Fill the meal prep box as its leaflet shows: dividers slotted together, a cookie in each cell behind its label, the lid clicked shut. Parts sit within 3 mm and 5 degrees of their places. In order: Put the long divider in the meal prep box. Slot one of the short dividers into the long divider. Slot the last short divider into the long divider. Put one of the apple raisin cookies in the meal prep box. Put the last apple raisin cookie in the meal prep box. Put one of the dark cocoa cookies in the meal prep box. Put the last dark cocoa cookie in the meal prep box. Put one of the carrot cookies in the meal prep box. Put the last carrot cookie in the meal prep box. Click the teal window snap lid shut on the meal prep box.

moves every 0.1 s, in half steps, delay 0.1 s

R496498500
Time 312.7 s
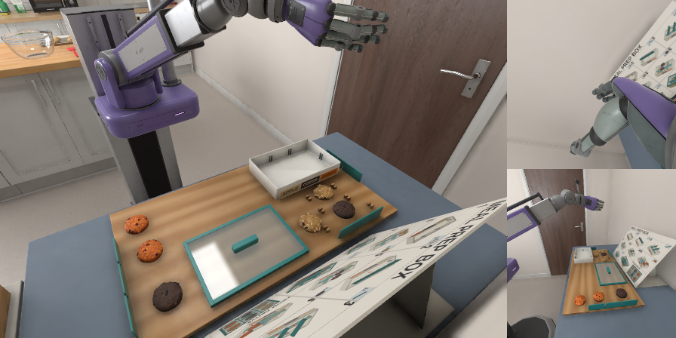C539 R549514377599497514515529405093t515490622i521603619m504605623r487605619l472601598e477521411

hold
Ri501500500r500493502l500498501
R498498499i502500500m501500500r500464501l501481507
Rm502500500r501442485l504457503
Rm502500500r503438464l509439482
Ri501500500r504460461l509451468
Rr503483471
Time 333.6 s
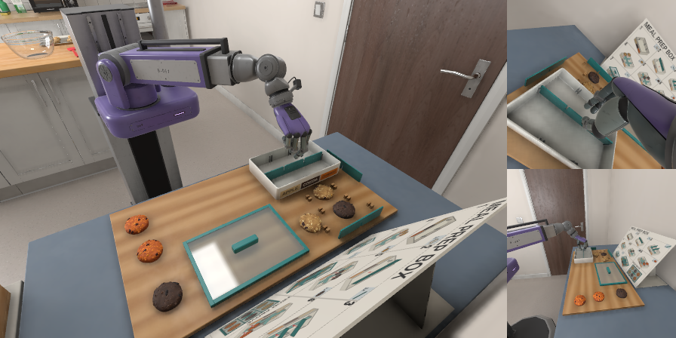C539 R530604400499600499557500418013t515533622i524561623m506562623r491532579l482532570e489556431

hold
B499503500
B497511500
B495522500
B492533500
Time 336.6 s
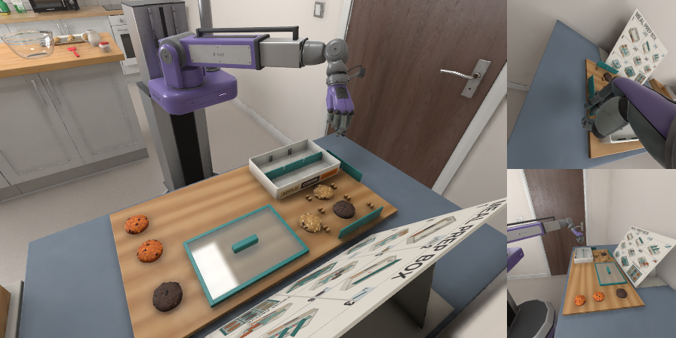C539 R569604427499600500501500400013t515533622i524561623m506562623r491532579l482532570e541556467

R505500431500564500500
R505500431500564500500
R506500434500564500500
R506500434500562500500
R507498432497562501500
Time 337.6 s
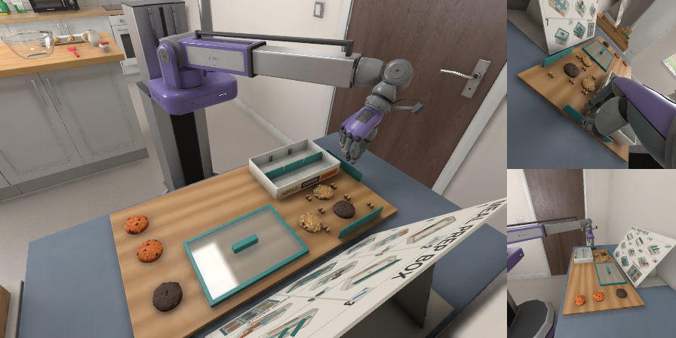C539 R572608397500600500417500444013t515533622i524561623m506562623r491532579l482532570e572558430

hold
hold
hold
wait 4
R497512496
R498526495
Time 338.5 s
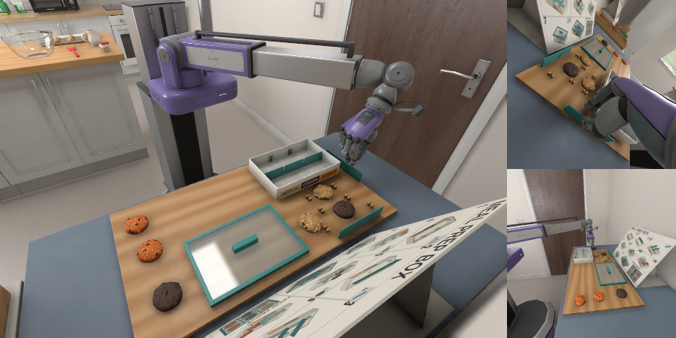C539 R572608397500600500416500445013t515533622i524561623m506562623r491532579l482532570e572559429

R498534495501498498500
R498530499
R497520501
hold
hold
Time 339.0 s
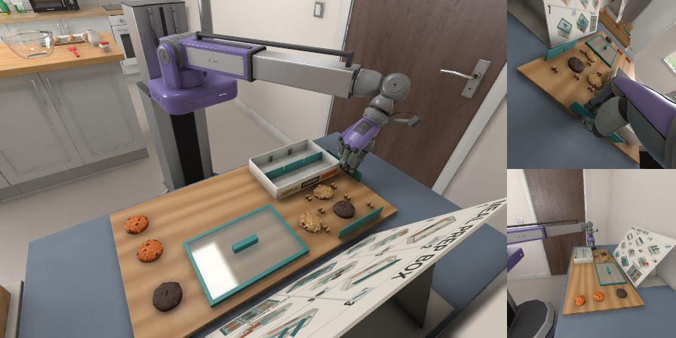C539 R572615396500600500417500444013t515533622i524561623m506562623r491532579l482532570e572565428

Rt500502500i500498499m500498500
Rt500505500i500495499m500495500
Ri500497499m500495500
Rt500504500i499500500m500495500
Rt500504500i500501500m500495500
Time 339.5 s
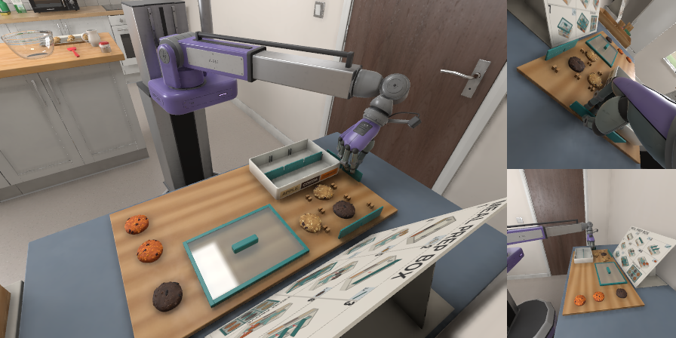C539 R572615396500600500417500444005t515537622i524557622m506557623r491532579l482532570e572565428

Rt500504500i500502501m500495500
Rt500504500m500498500
Rt500499499m500500499
Rt500499499i500498499
Ri500495499
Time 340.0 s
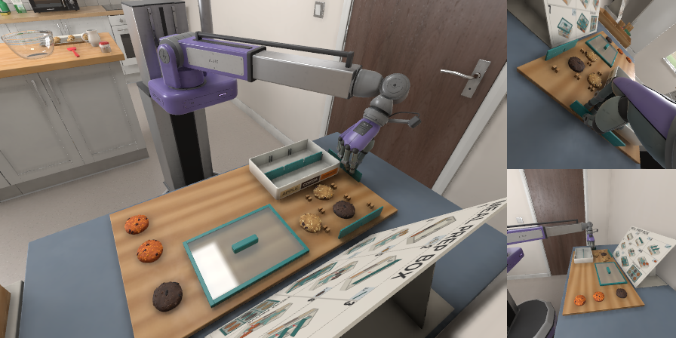C539 R572615396500600500417500444003t515539622i524560622m507555623r491532579l482532570e572565428

Ri500498499
Ri500501500
Ri499500500
Ri500496499
Rt500499500
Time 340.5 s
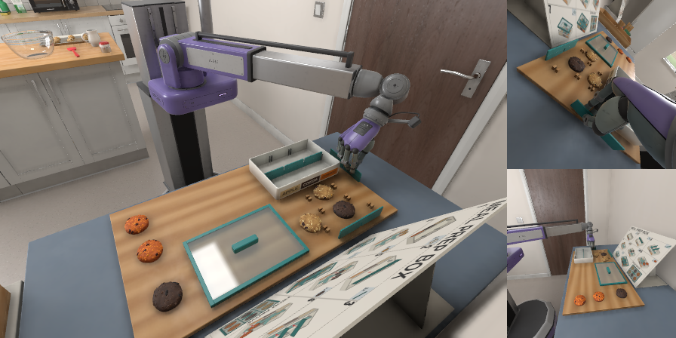C539 R573615396500600500417500444003t515538622i524557622m507554623r491532579l482532570e572565428

Ri500496499
Rt500503499i499500500m500499500r500499499
Rt501508498i499500500m500497499r500499496l501499497
Rl501499496
Rt501506498i500498499r500499496
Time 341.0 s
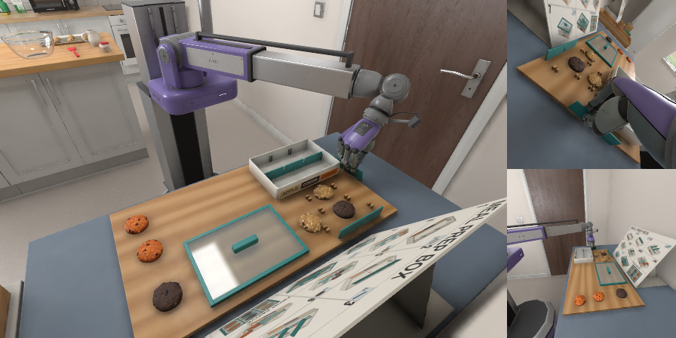C539 R573615396500600500417500444000t515539621i523555621m507554623r491531577l482532569e572565428

Ri500497499m499497499r500499496l501499496
Rr500499496l501499496
Rr500499496
Rr500499496l501500498
R496482500t501509497i499496499m500496498r500499496l501501498
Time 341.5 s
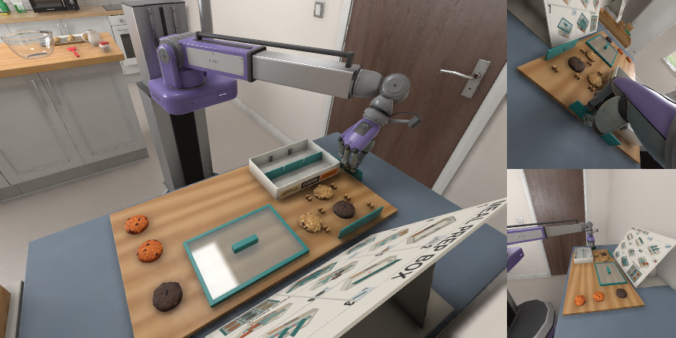C539 R573615396500600500417500444000t515539621i524555621m506554623r491530572l483530563e572565428

R496452500t501513495i498493498m500493497r500499496l501500498
R493422501r500499496l501500497
R486404502t501514494m499492496r500499496l500500497
R459418502500502500500r500500496
R420454503500504500500
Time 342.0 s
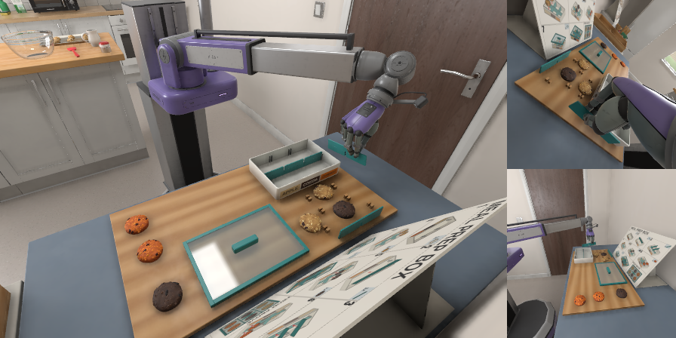C539 R571599396501600500417501444000t515540621i523554621m506553623r492528567l483531558e571554428

R393488505499506502500r500500497l501500499
R384502506499506502500
R401512507500504500500
R427524504500504500500
R456524503
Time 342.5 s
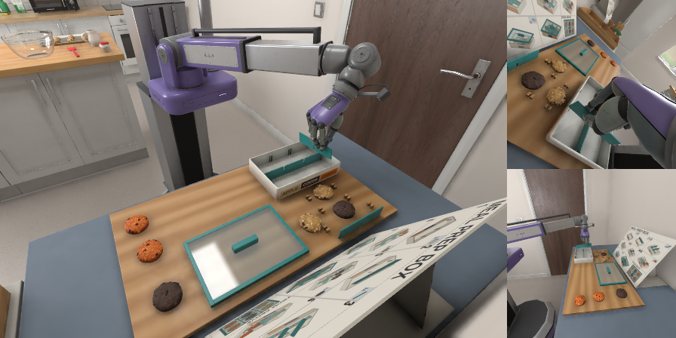C539 R546598398501600500415501448000t515540621i523554621m506553622r492528565l483531557e549550430

hold
hold
hold
R499500497505496509500
R501504494509492518500
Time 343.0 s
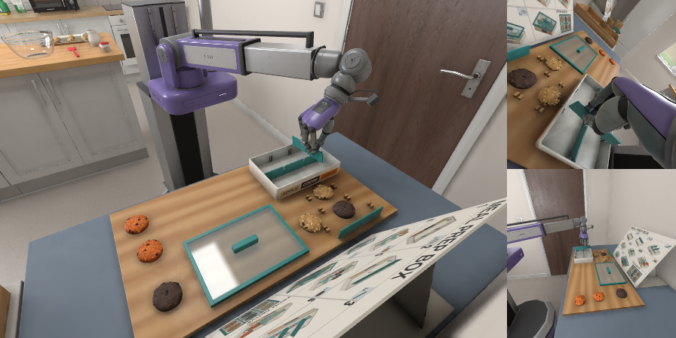C539 R543601398500600500414500448000t515540621i523554621m506553622r492528565l483531557e545553431

R501506494508492520500
R500508496506494514500
hold
R498500499
hold
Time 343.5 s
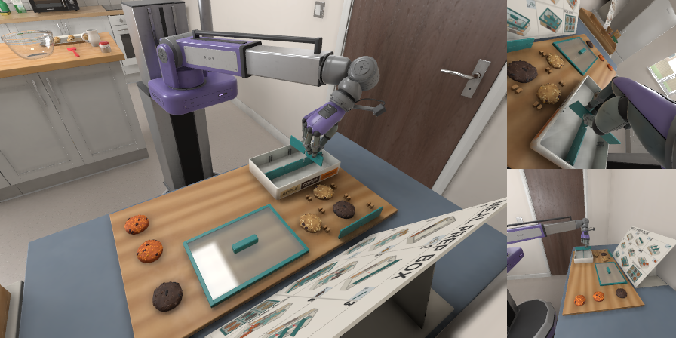C539 R543603397488599505418493444000t515540621i523554621m506553622r492528565l483531557e550556428

hold
R498500499
R498504499
R498506499
R498506499
R497504501
R495502502
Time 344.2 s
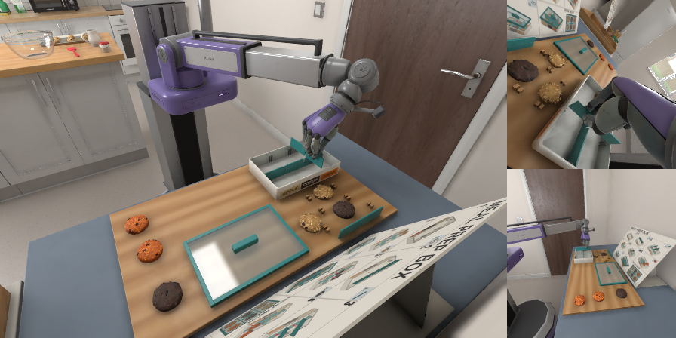C539 R543604396488599505418493444000t515540621i523554621m506553622r492528565l483531557e550557428

R495502502
R497506501
R498508499504500502500
R499508497505500504500
hold
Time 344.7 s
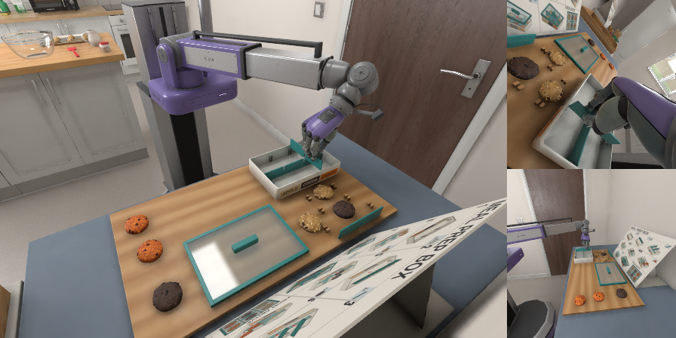C539 R543606397487599507418493444000t515540621i523554621m506553622r492528565l483531557e550559428

R498502499502500501500
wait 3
R497498501
R497500501
R497504501
R497506501
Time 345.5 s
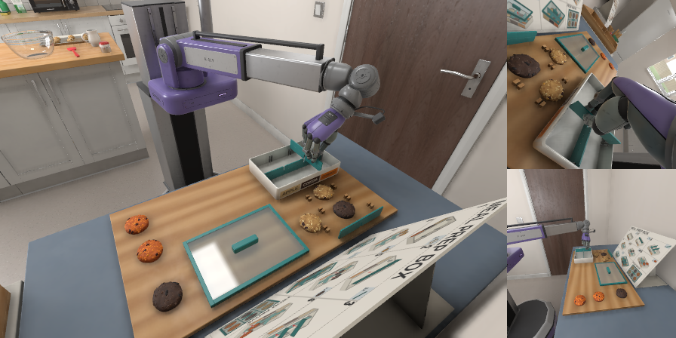C539 R543607396486599508418493444000t515540621i523554621m506553622r492528565l483531557e551560427

R497508501
R498508499
R498506499t500514494i499495498r500501498
hold
hold
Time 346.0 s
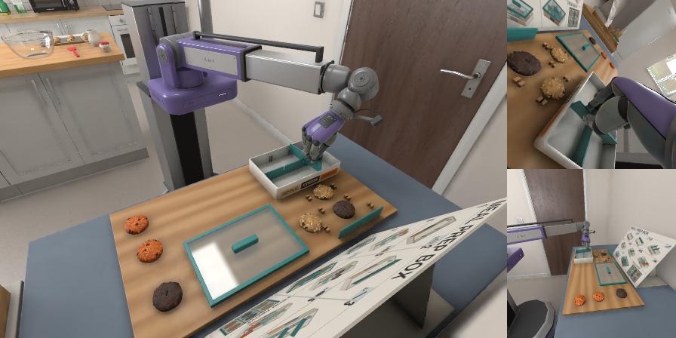C539 R543609397486599508418493444000t514540621i523553621m506553622r492528564l483531557e551562427

R496494498
R496488498
R496484498
R498486499
hold
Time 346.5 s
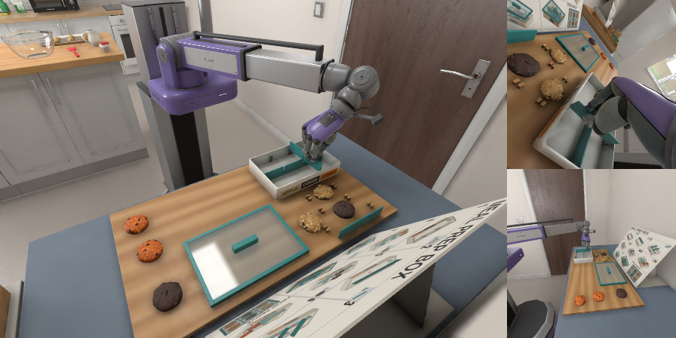C539 R543607396486599508418493444000t514540621i523554621m506553622r492529564l483531556e551560427

R497500501
R497506501
R497508501
R497510501
R497510501
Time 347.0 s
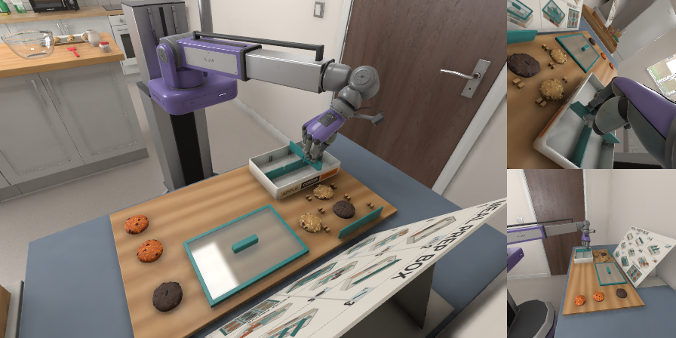C539 R543608396486599508418493444000t514540621i523554621m506553622r492529564l483531556e551561427

hold
hold
R498500499500502500500
R498494499500504500500
R496490500
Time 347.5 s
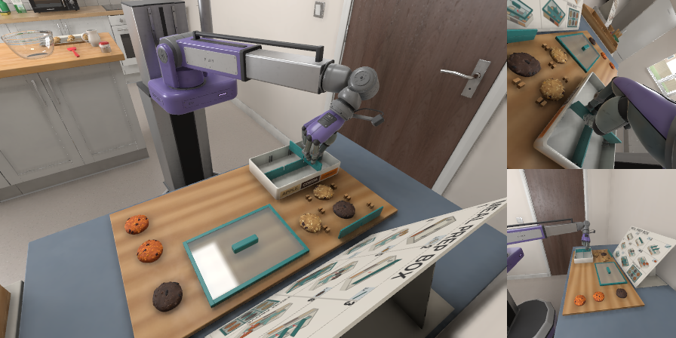C539 R543608396486599508417493444000t514540621i523554621m506553622r492529564l483531556e551561426

R496488500
Rt502514495i500496499m499491496
R497498501
R497504501
R497508501
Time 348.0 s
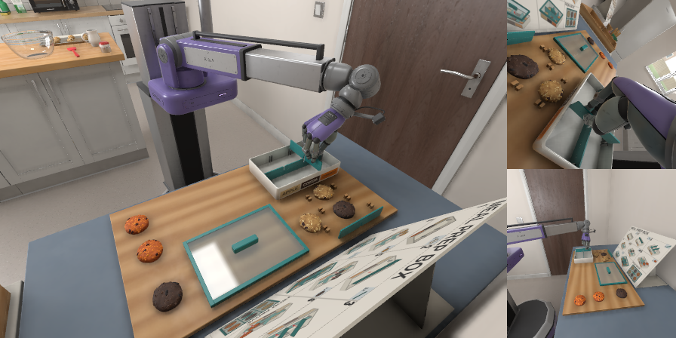C539 R543607396486599508417493445000t514540622i524554621m505553623r492529564l483531556e551560426

R498510499
R498510499
R498506499
R498504499
hold
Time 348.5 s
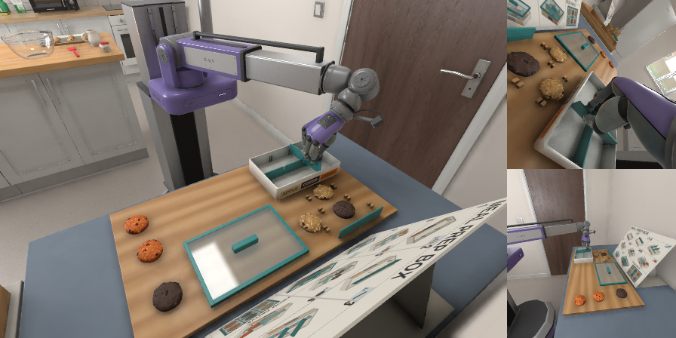C539 R543609396486599508417492445000t514540622i524554621m505553623r492529564l483531556e551562426

hold
Rt501507497i499498499m500496498r500500499
Rt500499500i500499500m500500501r500500501
Ri500501500m500501500r499500500
Rr500500499
Rt500499500i500501500m500501499r500500499
Ri500501501m500501500
Rt500495500i500505501m499506500r500500501l500500501
Rt501495500i500508502m500507500r499501506l500500506
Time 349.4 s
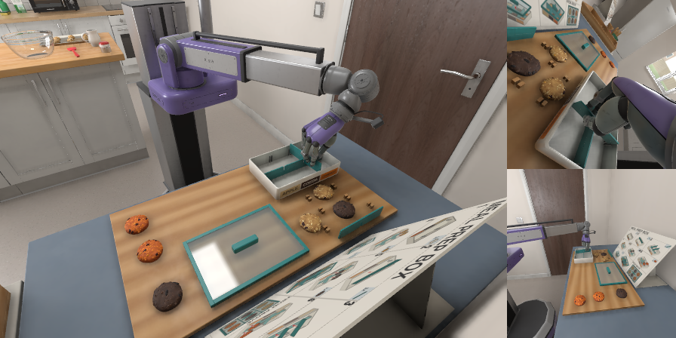C539 R543609396486599508417493445003t514537622i524556621m505555623r492529565l483531557e551562426

Rt501496500i500506501m501506500l500499507
Rt501499500i500502500l499501509
Rr500501503l500501505
Rm501500500r500501503l500501503
Rr500501503l500501502
Rr499501503l500501502
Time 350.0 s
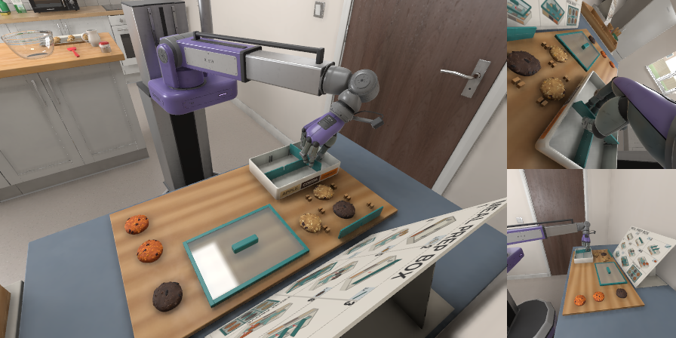C539 R543610396486599508417493445013t515533622i524561622m506562623r492530573l482531565e551562426

Rr499501503l500501502
Rl500501502
Rr500500502l500501502
R497494501l500501502
R497478501
R497458501499500497500l501500502
R499444497494500490500l500500501
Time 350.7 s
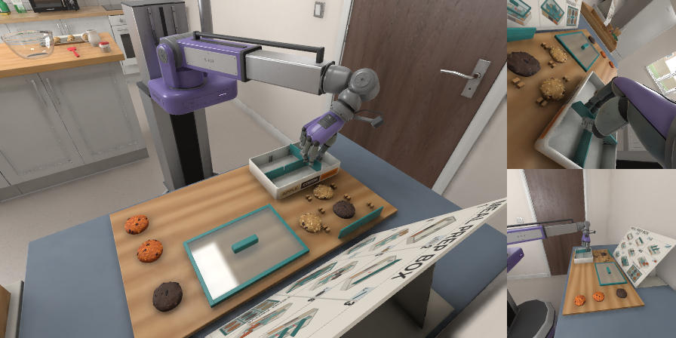C539 R543608396486599508417493445013t515533622i524561622m506562623r491531578l482533569e551561426

R498446495491500482500
R498472495490498480500l500500501
R499502497491498482500
R500512500
R498504499497500496500
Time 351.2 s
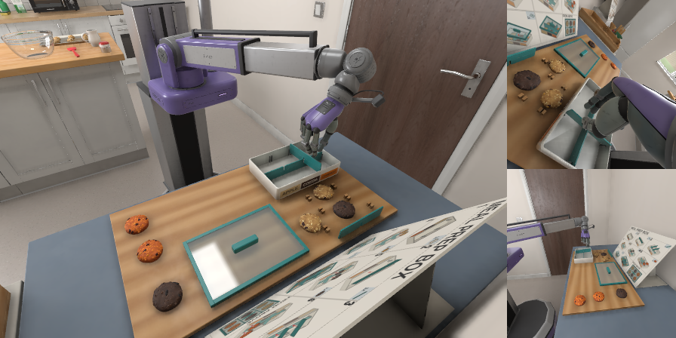C539 R544600395499600501417499445013t515533622i524561622m506562623r491531578l482532570e546552429

hold
R497498501
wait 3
R496500500
hold
hold
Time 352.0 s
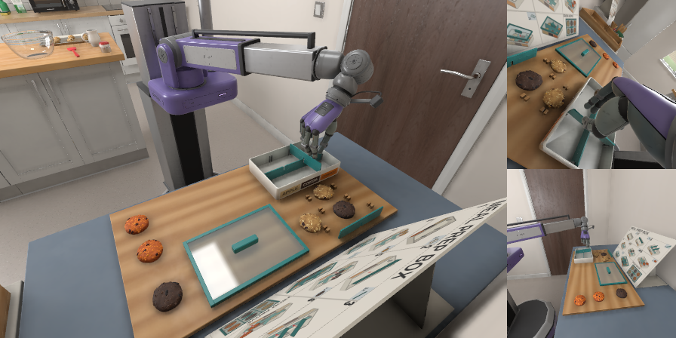C539 R544601395500600500417500445013t515533622i524561622m506562623r491531578l482532570e545553429

hold
R498512499
R498528499
R498536499
R497532501
R497518501
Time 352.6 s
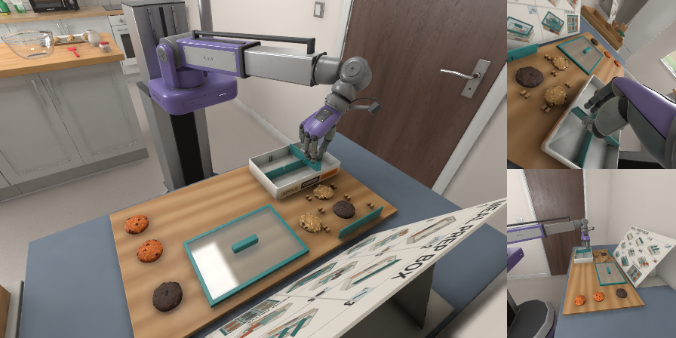C539 R544606395500600500417500445013t515533622i524561622m506562623r491531578l482532570e545557429

hold
hold
Rt500502500i500502501m500498500
Rt500505500i500499500m500495500
Ri500498500m500495500
Rt500505500i500496499m500495500
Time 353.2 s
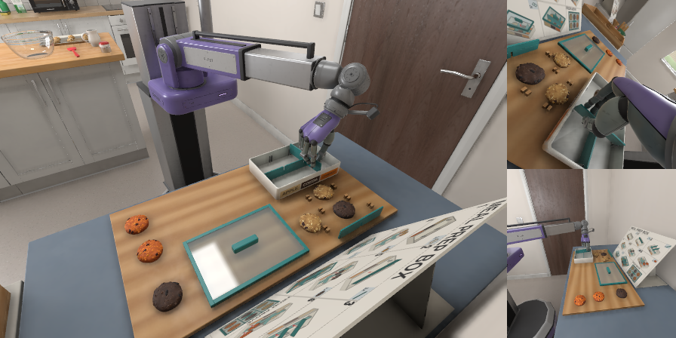C539 R544609395500600500417500445011t515535622i524562623m506560623r491531578l482532570e545560429

Rt500504500m500495500
Rt500504500m500495500
Rt501500500m500499500
Rt500499499i500501500
hold
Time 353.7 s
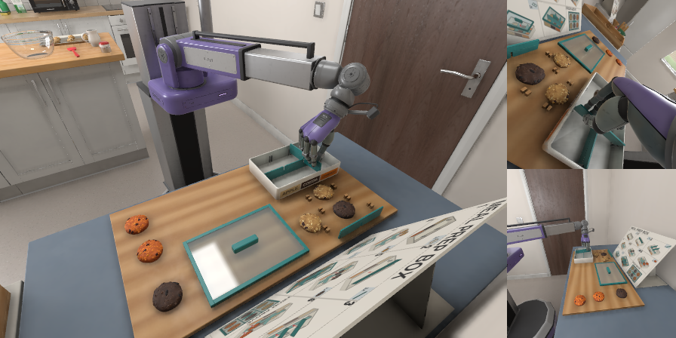C539 R544608395500600500417500445002t515539623i524558622m506554624r491531578l482532570e545560429

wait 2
Rt500503499i500504501m500497499r500500499
Rt501508498i499502501m500495498r500499496l501499498
Rt501509497i499500500m500494497l502499496
Rm499494497r500499496
R497496501m499493497r500499496l502500496
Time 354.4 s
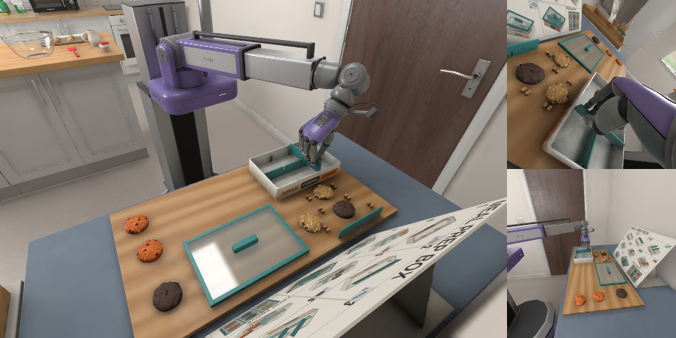C539 R544608395500600500417500445003t515541621i523562623m507554623r491531576l482532568e545560429

Ri500499500r500499496l501499496
R496494500r500499496l501499496
R494496499r500499496l501499496
R496498500r500499496l501500496
R499502502r500499496
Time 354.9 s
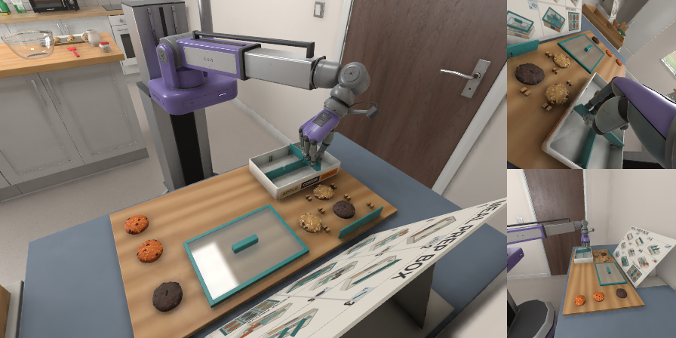C539 R544608395500600500417500445001t515541621i523559622m507554623r492529571l483530562e545559429

Rr500499496l500500498
R501502503r500500496l500500498
hold
R501502503
Rr500500497l500501500
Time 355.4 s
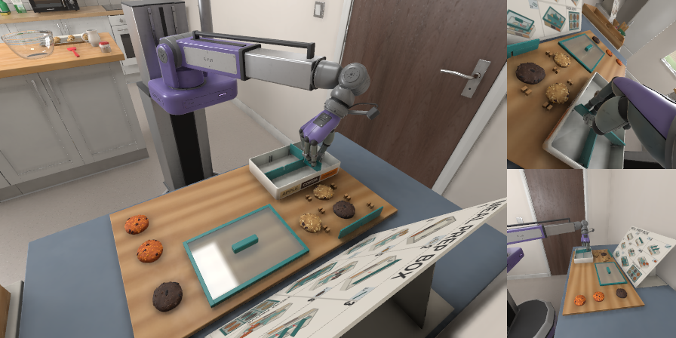C539 R544609395500600500417500445001t515541621i523559622m507554623r492528566l483530557e545560429

R500504500
R496506498
R495508497
R494514499
R496520500
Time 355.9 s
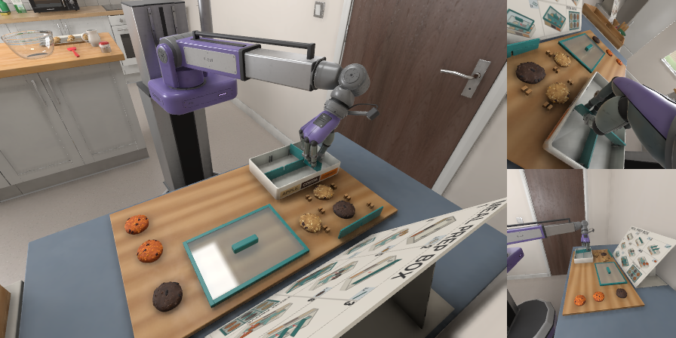C539 R544609395500600500417500445001t515540621i523559622m506554623r492528565l483531556e546560429

R496522498
R498522499
hold
hold
hold
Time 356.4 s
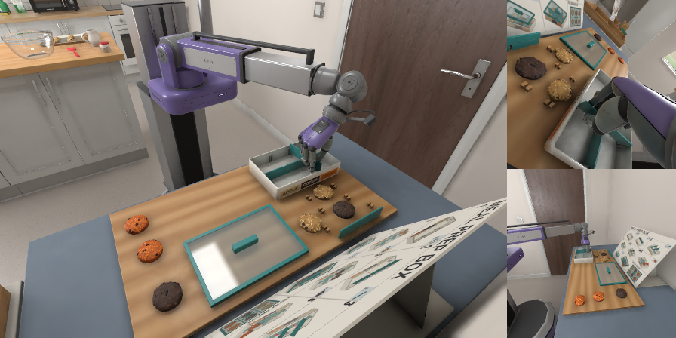C539 R544613395500600500417500445001t516541621i523559622m506554623r492528565l483531556e545564429

Rt500503499m500497499
Rt500501500m500499500r500500501
Rt500499500i500501500m500501500r500500501
Rr500500499
Rt500499500i500502500m500501499r500500499
Rt500498500i500502500
Rt500497500i500502500m500502500
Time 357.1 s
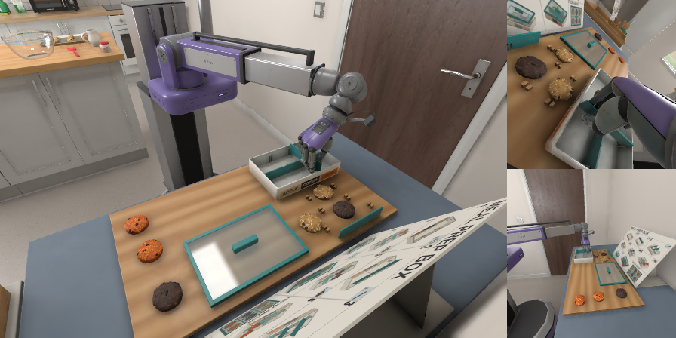C539 R544614395500600500417500445004t515539621i523560622m507556623r492528565l483531557e545564429

Rt500498500i500501500m500502500
Ri500499500
Rt500498500i500499500m500503500r500500503l500500502
Rm500504500l500500508
Rt500497501r500502509l500499508
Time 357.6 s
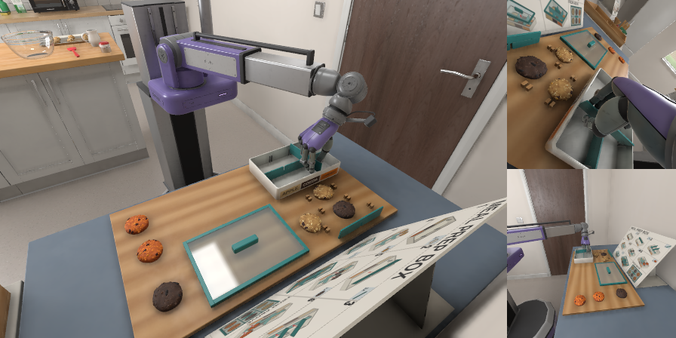C539 R544614395500600500417500445009t515536621i523561622m507559623r492528567l483531558e545564429

Rl500500506
Rr500501505
Ri501500501r499501503l500501502
Rr499501503l499501506
R497494501
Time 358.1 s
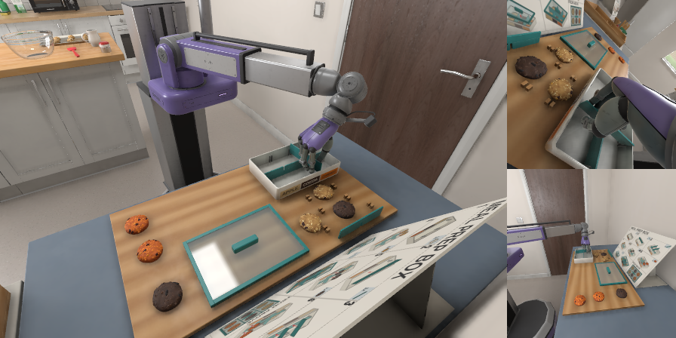C539 R544614395500600500417500445013t515534622i524561623m507562623r492530576l483531566e545564429

R497490501t500502500i500501500m500498500l500501504
Rt500506500i500497500m500494500
Ri500495499
Rt500505500m500494500
Rt500505500i500495499m500494500
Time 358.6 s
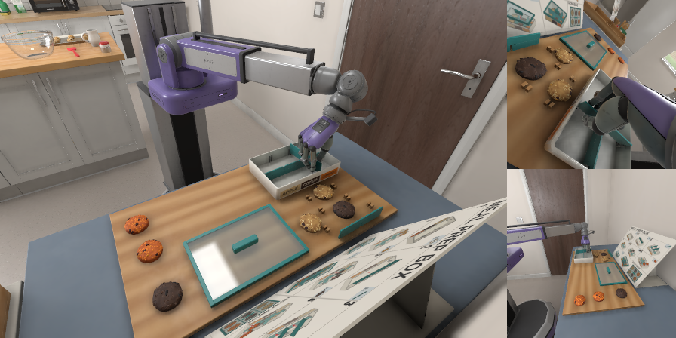C539 R544613395500600500417500445004t515539622i524558622m507556623r491531578l482532570e545563429

Rt500505500i500495499
Rt500502499i500499500m499498499
R498498499t501506496i499498499m499496497r500500498l500500499
Rt501511494i498496499m499494496r500499496l501499496
Rl502499496
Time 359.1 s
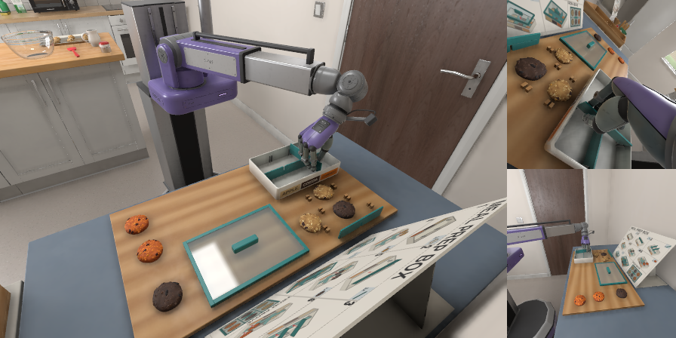C539 R544613395500600500417500445000t515540622i524556621m506554623r491531578l482532569e545563429

Rt501510496r500499496l502500496
Rr500499496l502500496
Rr500499496l501499496
R497498501r500499496l501499496
Rr500499496l500499496
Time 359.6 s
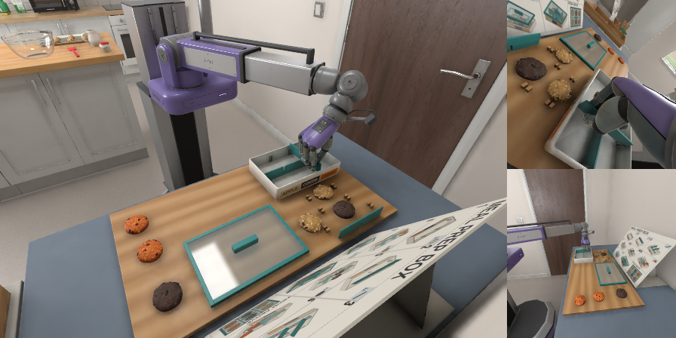C539 R544613395500600500417500445000t515541621i523555621m506554623r491529572l484530562e545563429

R499498502r500499496
Rr500499496l500500498
R499500502r500500496
Rr500500496l500501499
hold
R499498502
Rr500500497
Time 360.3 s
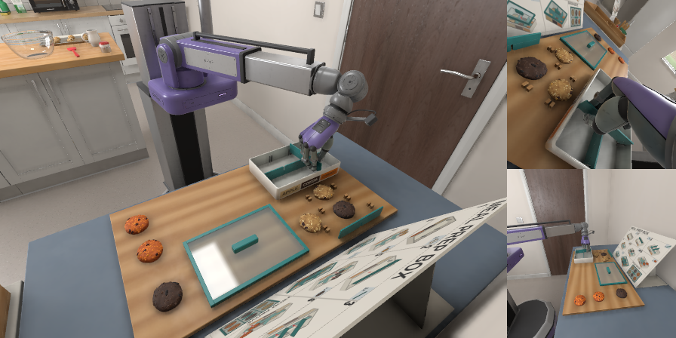C539 R544613395500600500417500445000t515541621i523555621m507554623r492528566l483531557e546564429

hold
R499500502
hold
R498500499
R496502498
R496506500
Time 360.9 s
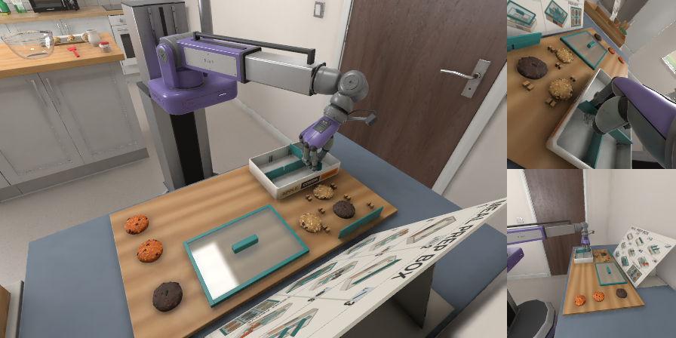C539 R545613395500600500417500445000t515541621i523555621m507554623r492528565l483531557e546564429

R494510499
hold
R496508498
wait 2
R496502498t500505499i500499500m500497499r500500499l501500500
R496500498t500501500i500501500m500501500r499500500l501500500
Rt500499500r499500500l500500501
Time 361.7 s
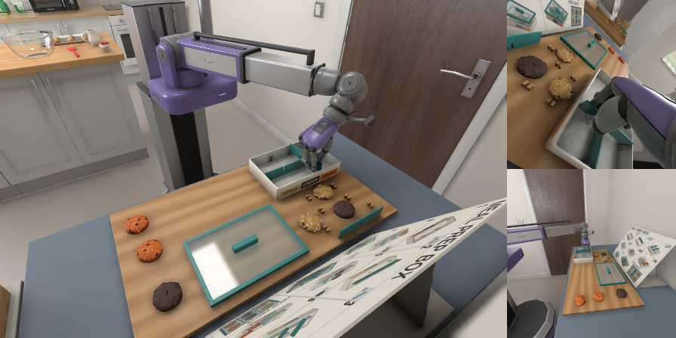C539 R544614395500600500417500445000t515540622i523554621m507554623r492528565l483531556e546564429

R496498500m500501500r500500499l500500501
R493492505t500500499i500501500m500501500r500500499
R489486513t500499499i500502500m500502500
R486482515t500497500i500504501m500504500
R487482514t500497500m500503500
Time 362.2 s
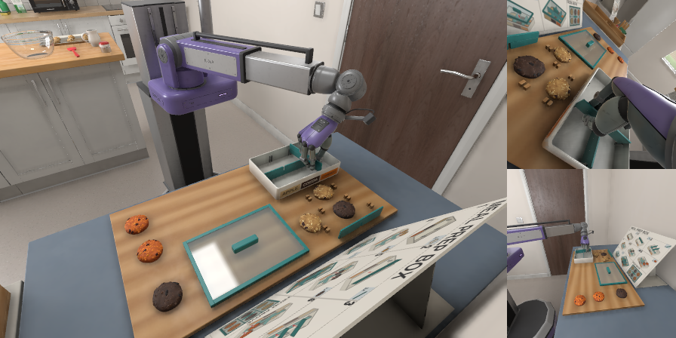C539 R543613397500600500417500445004t515538621i523556622m507556623r492528565l483531557e545563430

R492488507
Rm500502500r500500503l500500502
Ri500501500l500499506
Rt500503500i501497499m500497500r500503512l499502514
R497498501t500504500i501496499m500496500
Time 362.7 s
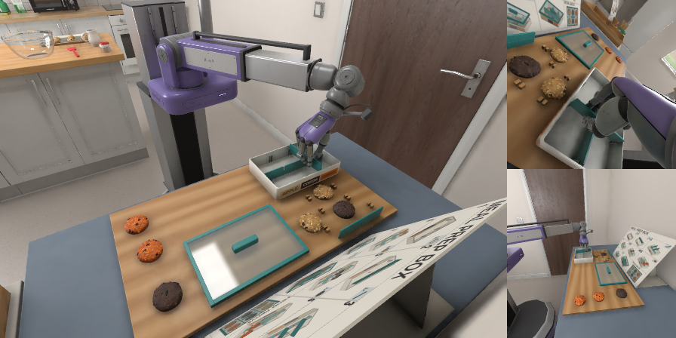C539 R542611398500600500417500445010t515535621i523559622m507560623r492528569l483530560e543562432

Ri501498499m500496500
Rt500504500i500502500m500495500l500501503
Rt500499500i500503501
Ri500503501m500496500
Rt501503499i500505501m499499499r500500499
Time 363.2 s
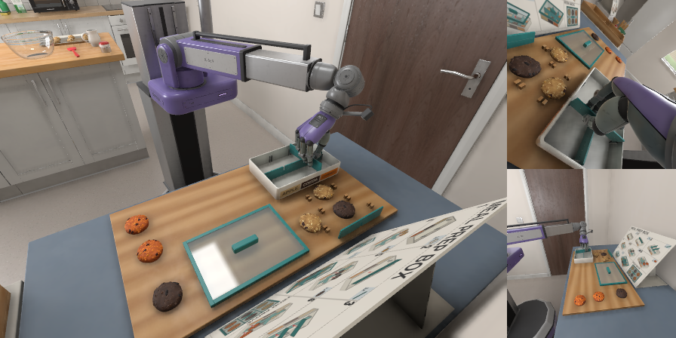C539 R542611398500600500417500445004t515538622i524559622m507554623r492531578l482533570e543562432

Rt501509497i499502500m499497498r500499497l501499498
Rt501513495i499498499m499495496r500499496l502499496
Rt501510496r500499496
Rm500493497r500499496l502499496
R496498500r500499496l501499496
Rt501508497m499492497r500499496
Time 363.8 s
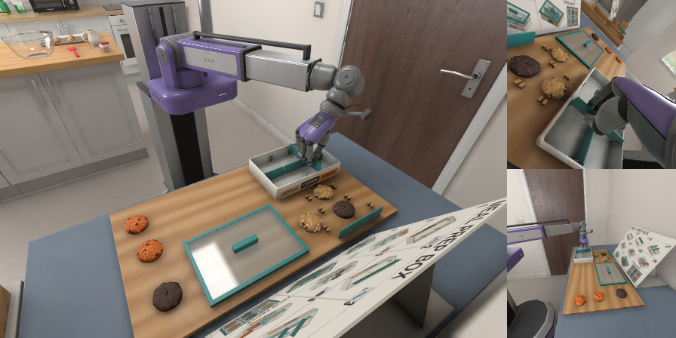C539 R542611398500600500417500445000t515541621i523558621m506554622r492530575l483531566e543562432

R496500498r500499496l501499496
R496500498r500499496l501500496
hold
R496500500r500499496l501500498
Rr500499496l500500498
